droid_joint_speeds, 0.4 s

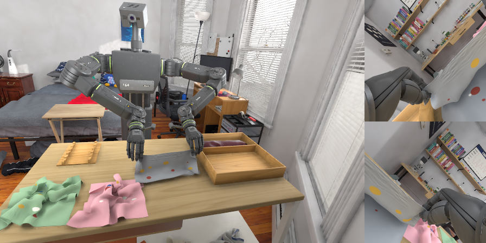R joints 89 13 -122 93 17 -71 114, 607 -7 89, 44 -5 -90, 90 2 44, 0, tips 14 41 103, 19 45 106, 4 36 103, -11 38 102, -24 40 92. L joints 89 48 -124 108 2 -59 107, 594 221 89, 43 9 -90, -90 1 -43, 0, tips 11 -38 104, 19 -41 105, 3 -39 105, -11 -38 102, -23 -40 92. Torso joints 726. Base. Camera 1227 -29 499, -89 26 -37, 25 96 8

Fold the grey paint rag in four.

[-0.12, 0.00, -0.05, 0.09, -0.22, -0.13, 0.07, 1.00, 0.000, 0.000, 0.000, 0.000, 0.000, 0.000, 0.000, 0.000, 0.000, 0.000, 0.000, 0.000, 0.000, 0.000, 0.000, -0.21, 0.03, 0.05, 0.11, -0.24, -0.23, 0.03, 1.00, 0.000, 0.000, 0.000, 0.000, 0.000, 0.000, 0.000, 0.000, 0.000, 0.000, 0.000, 0.000, 0.000, 0.000, 0.000, 0.000, 0.000, 0.000, 0.000]
